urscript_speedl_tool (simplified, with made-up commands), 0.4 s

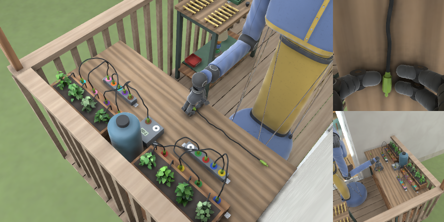R 156 1373 988, -2 100 2, -78 0 -62, 23, tips 0 -24 158, 15 22 159, -15 22 160. Base. Camera 2195, 0 81 58, 100 0 0

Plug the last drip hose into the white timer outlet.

speedl(in_tool([0.000, 0.001, 0.001, 0.00, 0.00, 0.00]), a=5)
rq_move(230)
set_thumb([0.000, 0.012, -0.003])
set_index([0.000, -0.012, 0.000])
set_middle([0.000, -0.015, -0.001])
set_base([0.000, 0.000, 0.000])
